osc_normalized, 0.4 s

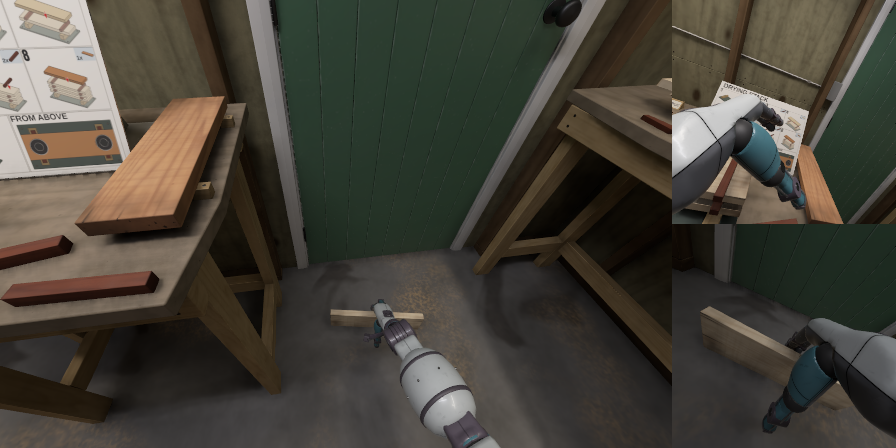R 679 -212 98, 4 9 -99, 99 -16 2, 119, tips 21 -14 152, 30 130 154, 6 130 155. L 491 442 1120, 44 -73 -52, -90 -36 -26, 119, tips 21 14 152, 30 -130 154, 6 -130 154. Base. Camera 292 -8 1115, 68 -7 -73, -11 -99 0

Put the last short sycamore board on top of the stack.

[-0.138, 0.025, -0.018, 0.000, 0.000, 0.000, -1.00, 0.000, 0.000, 0.000, 0.000, 0.000, 0.000, 0.000, 0.000, 0.000, 0.000, 0.000, 0.000, 0.000, 0.000, 0.000, -1.00, 0.000, 0.000, 0.000, 0.000, 0.000, 0.000, 0.000, 0.000, 0.000, 0.000, 0.000, 0.000]
